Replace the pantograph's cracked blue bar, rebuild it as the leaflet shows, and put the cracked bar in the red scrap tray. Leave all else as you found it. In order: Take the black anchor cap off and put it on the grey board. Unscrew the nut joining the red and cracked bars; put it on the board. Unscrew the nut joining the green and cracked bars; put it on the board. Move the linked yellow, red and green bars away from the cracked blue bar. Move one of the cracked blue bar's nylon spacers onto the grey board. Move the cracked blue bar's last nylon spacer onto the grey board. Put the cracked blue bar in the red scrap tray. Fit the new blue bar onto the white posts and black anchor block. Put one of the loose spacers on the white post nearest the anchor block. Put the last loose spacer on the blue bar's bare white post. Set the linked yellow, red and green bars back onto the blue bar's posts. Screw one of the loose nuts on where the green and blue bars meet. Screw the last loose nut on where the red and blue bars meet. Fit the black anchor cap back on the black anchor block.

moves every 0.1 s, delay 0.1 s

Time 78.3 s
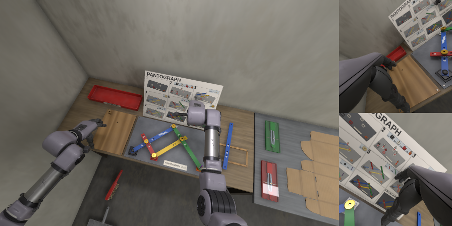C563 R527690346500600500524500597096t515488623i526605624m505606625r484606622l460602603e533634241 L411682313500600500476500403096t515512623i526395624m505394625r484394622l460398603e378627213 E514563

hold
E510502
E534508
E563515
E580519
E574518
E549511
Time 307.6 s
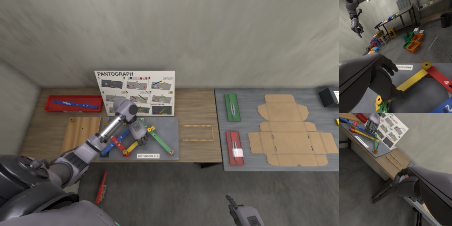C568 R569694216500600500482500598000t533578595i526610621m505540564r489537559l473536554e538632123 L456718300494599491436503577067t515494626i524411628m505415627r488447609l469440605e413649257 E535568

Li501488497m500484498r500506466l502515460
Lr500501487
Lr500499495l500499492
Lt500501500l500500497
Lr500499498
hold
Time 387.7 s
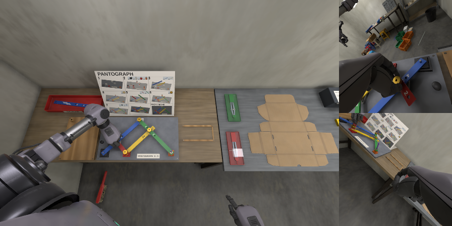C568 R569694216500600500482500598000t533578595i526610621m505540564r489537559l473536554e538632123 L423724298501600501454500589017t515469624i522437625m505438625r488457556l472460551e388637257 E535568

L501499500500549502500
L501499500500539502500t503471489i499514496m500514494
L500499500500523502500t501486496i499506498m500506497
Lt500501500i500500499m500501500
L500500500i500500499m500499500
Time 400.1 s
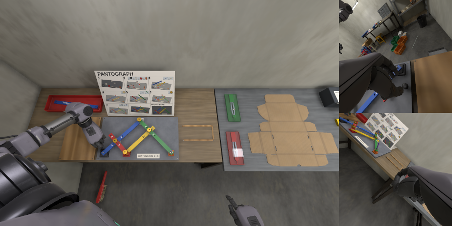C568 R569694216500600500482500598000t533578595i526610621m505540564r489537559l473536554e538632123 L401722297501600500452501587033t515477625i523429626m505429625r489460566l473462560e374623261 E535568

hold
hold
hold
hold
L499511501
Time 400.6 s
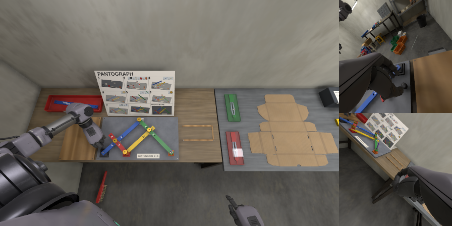C568 R569694216500600500482500598000t533578595i526610621m505540564r489537559l473536554e538632123 L400722297500600500452500588033t515477625i523429626m505429625r489460566l473462560e375624261 E535568

L499521501
L501526500
L501522500501500500500t500497500i500503500m500501501
L500513500t500494500i499507500m500505501
Lt500494500m500505500
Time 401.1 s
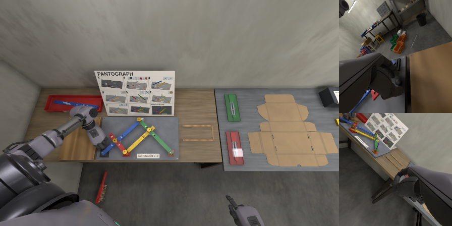C568 R569694216500600500482500598000t533578595i526610621m505540564r489537559l473536554e538632123 L400732298500600500451500587029t515475625i522432626m505431626r489460566l473462560e383632261 E535568

Lt500494499i499507499m500506499
Lt500495499i499507499m500506499
Lt500495500i499506500m500505500
Li500504500m500505500
Lt500502500i500499500m500505500
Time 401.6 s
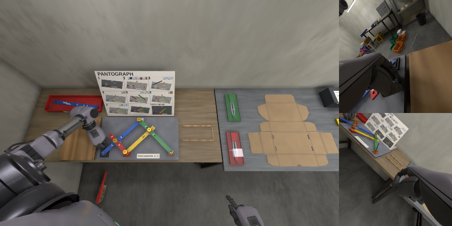C568 R569694216500600500482500598000t533578595i526610621m505540564r489537559l473536554e538632123 L400732298500600501452500587015t515469625i522440626m505439625r489460566l473462560e383632260 E535568

Lm500505500
Lm500505500
Lt501494499i500503499m500500499r500500499l500500499
Lt501486497i499507498m500502498r500500497l500500498
Lt502480494i499509497m500505496l500500497
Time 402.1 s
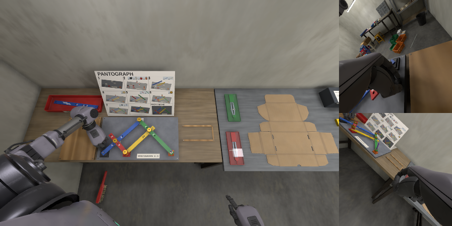C568 R569694216500600500482500598000t533578595i526610621m505540564r489537559l473536554e538632123 L400732298500600501452499588013t515469624i522441625m505443625r489460566l473462559e383632260 E535568

Li499509497m500507496r500500497
Lt502484495m500507497r500500497l500500498
Li499510497r500500497l500500498
L500499500r500500497l500500498
L500493500r500499497l500500498
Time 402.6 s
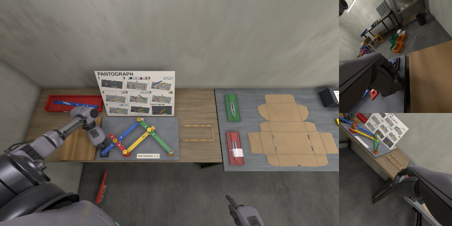C568 R569694216500600500482500598000t533578595i526610621m505540564r489537559l473536554e538632123 L400732298500600501452500587010t515467624i521441625m505443624r489460561l473462556e383632260 E535568

L500485500
L499474500500499500500r500499498l500499498
L500466500500496500500
L502469500500489500500m500506497r500499498l500499498
L506479500499480500500
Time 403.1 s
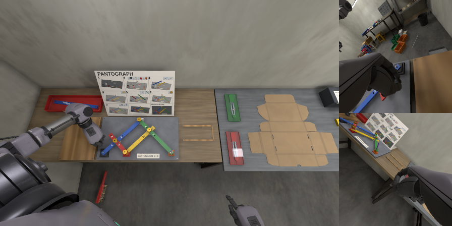C568 R569694216500600500482500598000t533578595i526610621m505540564r489537559l473536554e538632123 L400721298500600501448499586010t515467624i521441625m505443625r488459557l473461553e374623261 E535568

L510490499499468499500
L512498500500457499500r500499499l500499499
L512501500500451499500
L513502500500449499500
L513502500500449500500
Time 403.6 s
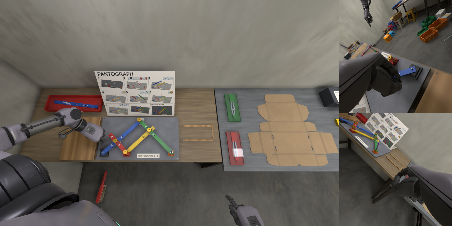C568 R569694216500600500482500598000t533578595i526610621m505540564r489537559l473536554e538632123 L406717298500600500407500535010t515467624i521441625m505443624r488457556l472460551e364608263 E535568

L512502500500451500500
L510502500501459500500
L508502500501467500500
L507502500501471500500
L507501501501473500500
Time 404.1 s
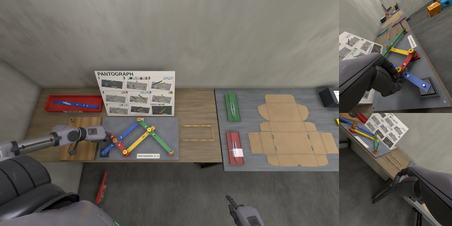C568 R569694216500600500482500598000t533578595i526610621m505540564r489537559l473536554e538632123 L411718297500600499407499464010t515467624i521441625m505443624r488457556l472460551e360604253 E535568

L507501501502473500500
L507501501502473500500
L507502500501472500500
L507502500501471500500
L508502500501470501500
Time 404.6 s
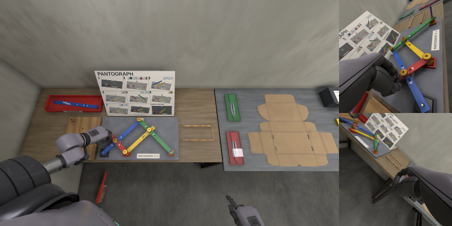C568 R569694216500600500482500598000t533578595i526610621m505540564r489537559l473536554e538632123 L414718298500600499434500425010t515467624i521441625m505443624r488457556l472460551e366615231 E535568

L509502500501468501500
L508501499501466500500i499511496m500505498
L502500493501464500500
L495499485501464500500
L484499474501467500500
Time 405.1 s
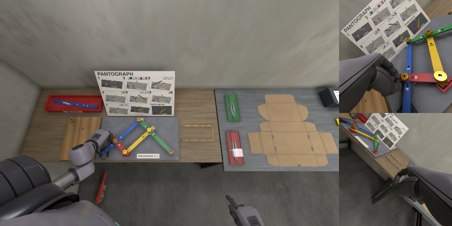C568 R569694216500600500482500598000t533578595i526610621m505540564r489537559l473536554e538632123 L417718296500600500486500401010t515467624i521441625m505443625r488457556l472460551e378624216 E535568

L476499469501473500500
L475499472501480500500
L482502480500488500500
L491508489500494500500
L496512496
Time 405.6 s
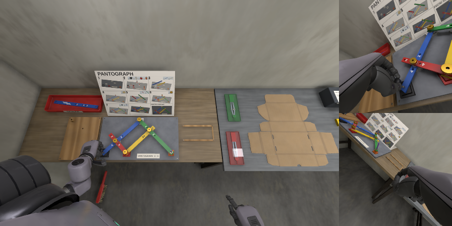C568 R569694216500600500482500598000t533578595i526610621m505540564r489537559l473536554e538632123 L407719283500600500523500403010t515467624i521441625m505443625r488457556l472460551e380620205 E535568

L500510500
L500505500
hold
hold
hold
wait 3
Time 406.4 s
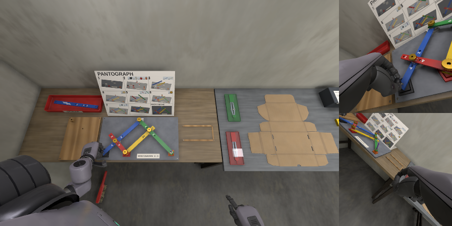C568 R569694216500600500482500598000t533578595i526610621m505540564r489537559l473536554e538632123 L407722282500600500524501403010t515467624i521441625m505443625r488457556l472460551e382622205 E535568

L500503500
L500505500499500499500
L501506500
L500505500
L500505500
L500505500
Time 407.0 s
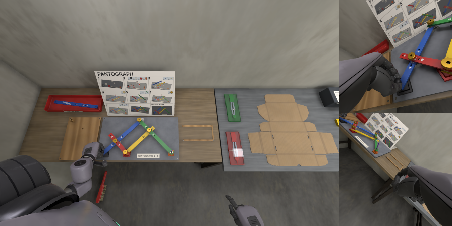C568 R569694216500600500482500598000t533578595i526610621m505540564r489537559l473536554e538632123 L407724282501600500524500403010t515467624i521441625m505443625r488457556l472460551e383623205 E535568

L500505500
L500505500
L500505500
hold
hold
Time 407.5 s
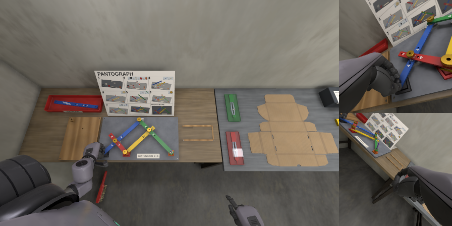C568 R569694216500600500482500598000t533578595i526610621m505540564r489537559l473536554e538632123 L407727282501600500524499403010t515467624i521441625m505443625r488457556l472460551e384624206 E535568

hold
Lt501489497i499509497m500503499
Lt500496499i500503499m500501500
Lt500501500i500499500m500499500
hold
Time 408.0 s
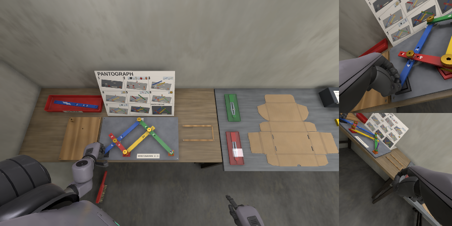C568 R569694216500600500482500598000t533578595i526610621m505540564r489537559l473536554e538632123 L407727282501600500524499403011t514468624i521441625m505443625r488457556l472460551e384624206 E535568

L500500500i500499500m500499500
Lt501500500i500499500m500499500
Lt500502500i500497500m500497500
Lt500506500i501494500m500492500r500501503l500501502
Lm500493500r500501505l500502505
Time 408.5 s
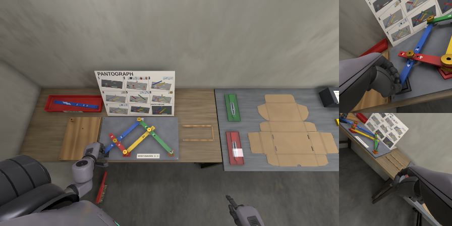C568 R569694216500600500482500598000t533578595i526610621m505540564r489537559l473536554e538632123 L407727282501600500524499403016t514470624i522438625m505440625r488457556l472460551e384624206 E535568

Lt501502500r500501505l501502506
L500499500r500501506l500501505
L500496500r500501505l500500503
L500492500t500499500r500501504l500500502
L500491500
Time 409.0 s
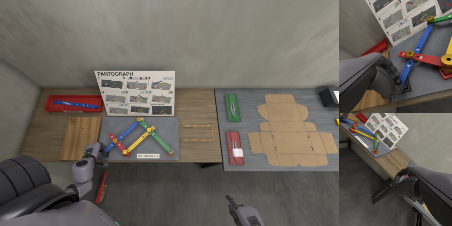C568 R569694216500600500482500598000t533578595i526610621m505540564r489537559l473536554e538632123 L407726282501600500524499403025t515473624i522433625m505434625r489459564l473462558e383624206 E535568

L501492500t500499500i500502500m500501500
L501495500t500495500i499506500m500504500r500500501
L500497500
Lt500496500i499506500m500505500
Lt500496500i499506500m500505500
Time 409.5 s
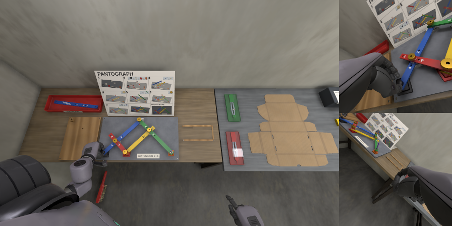C568 R569694216500600500482500598000t533578595i526610621m505540564r489537559l473536554e538632123 L407723282501600500524499403017t515469624i522438626m505437625r489460566l473462559e382622205 E535568

Lt500496500i499506500m500505500
Lt500496500i499506499m500505500
Lt500496500i499506499m500505500
Lt500496500m500505500
Lt500496500m500505500
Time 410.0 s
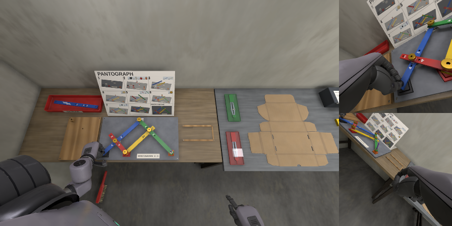C568 R569694216500600500482500598000t533578595i526610621m505540564r489537559l473536554e538632123 L407723282501600500524500403002t515463624i521448625m505445625r489460566l473462559e382622205 E535568

L500501500t500496500i500501500
L500503500t500495500
L500505500t500496498i500502499m500502499
L501505500t501491497i500506498m500505498r500500498l500500498
L500505500m500504498r500500497
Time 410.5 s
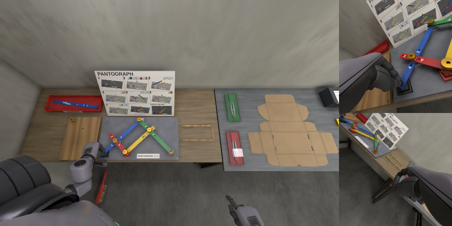C568 R569694216500600500482500598000t533578595i526610621m505540564r489537559l473536554e538632123 L407724283501600500524500403000t515459624i521448625m505450624r489460566l473462559e383623205 E535568

L500507499t501493498l500500497
L499508499m500501500r500500497
L499510499r500500497l500499498
L499510499
Lt501490497r500499499
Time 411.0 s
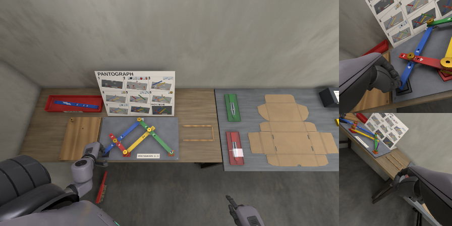C568 R569695216500600500482500598000t533578595i526610621m505540564r489537559l473536554e538632123 L408725283501600500524500403000t514461625i521449625m505454623r489460562l473462556e383624205 E535568

hold
Lt502488496i500506498m500500501r500499498l500500499
Lt502486496l500500498
Lt502485495i499507498m500501500r500499498
L499509499
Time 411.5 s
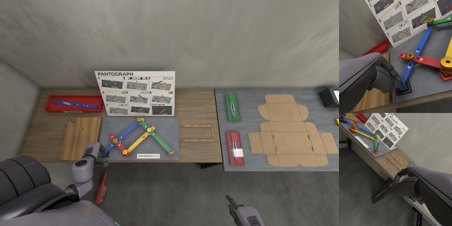C568 R569695216500600500482500598000t533578595i526610621m505540564r489537559l473536554e538632123 L408725283501600500524499403000t514461625i521450625m505455622r488458559l473461554e383624205 E535568

L499511499t502484494i499508497m500502499r500499498l500499498
L499512499
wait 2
L499514498
L499515498
L499516498
hold
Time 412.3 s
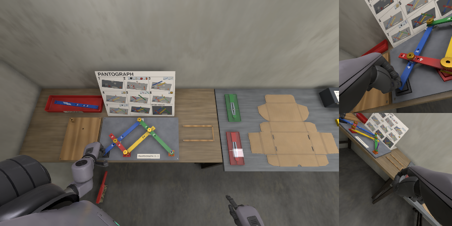C568 R568695216500600500482500598000t533578595i526610621m505540564r489537559l473536554e538632123 L408725283501600500524499403000t514462624i521451625m505455622r488457557l472460551e384624205 E535568

hold
L499510498
L499504498
L499498498
L499493499
L499488500r500500499l500499499
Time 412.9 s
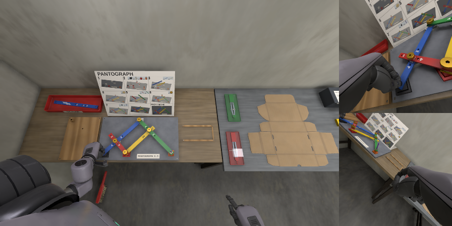C568 R569694216500600500482500598000t533578595i526610621m505540564r489537559l473536554e538632123 L408724282501600499524499403000t514460624i521449626m505454623r488457557l472460551e383623205 E535568

L499486500t502488496i500506497m500503499
L500491500t502486495i499507497
hold
Lm500504498
hold
